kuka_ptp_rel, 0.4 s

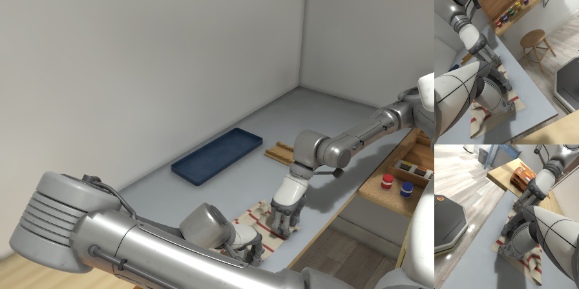R joints 43 73 -59 141 78 -50 -13, 427 -172 16, 0 -1 -100, 7 100 -1, 24, tips 15 30 134, 25 69 135, 7 71 135, -11 43 71. L joints 101 44 -128 115 -31 5 110, 442 5 16, 0 0 -100, 7 100 0, 25, tips 15 -29 134, 26 -70 135, 7 -71 135, -11 -43 71. Torso joints 642. Base. Camera 91 482 747, 56 -63 -54, -76 -64 -5

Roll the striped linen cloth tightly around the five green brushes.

R: PTP_REL {A1 0.37, A2 -0.87, A3 -0.09, A4 0.02, A5 -0.68, A6 -0.52, A7 1.02}
R: GRIP(13.4)
R: SET_thumb({thumb_x 0.8, thumb_y 4.3, thumb_z 0.1})
R: SET_index({index_x -0.1, index_y -4.9, index_z -0.2})
R: SET_middle({middle_x 0.0, middle_y -5.5, middle_z 0.0})
L: PTP_REL {A1 0.30, A2 -0.91, A3 0.01, A4 -0.17, A5 0.39, A6 -0.44, A7 0.36}
L: GRIP(14.9)
L: SET_thumb({thumb_x 0.6, thumb_y -3.7, thumb_z 0.0})
L: SET_index({index_x -0.1, index_y 4.8, index_z -0.4})
L: SET_middle({middle_x 0.0, middle_y 6.2, middle_z 0.1})
